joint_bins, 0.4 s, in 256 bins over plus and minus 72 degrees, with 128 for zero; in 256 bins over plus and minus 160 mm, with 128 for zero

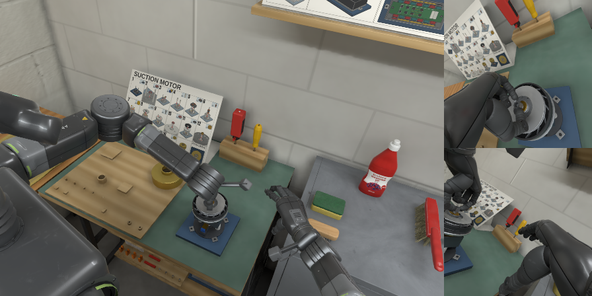R joints 94 55 -125 88 -137 -28 -134, 554 -190 152, 34 55 -76, 50 58 64, 96, tips 15 -12 123, 21 106 124, 4 106 125, -13 107 122, -28 104 102. L joints 91 4 -102 90 59 -100 126, 475 -17 133, 1 0 -100, -78 -63 0, 10, tips 18 -29 107, 17 -65 108, 6 -43 74, -10 -40 66, -22 -39 60. Torso joints 320. Base. Camera -24 -387 868, 63 43 -64, 61 -79 7

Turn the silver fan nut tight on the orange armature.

128 128 128 128 128 128 128 255 128 128 128 128 128 128 128 128 128 128 128 128 128 128 128 128 128 129 127 129 127 129 26 128 127 128 128 128 128 128 128 128 128 128 128 128 128 128 128 128 128 128
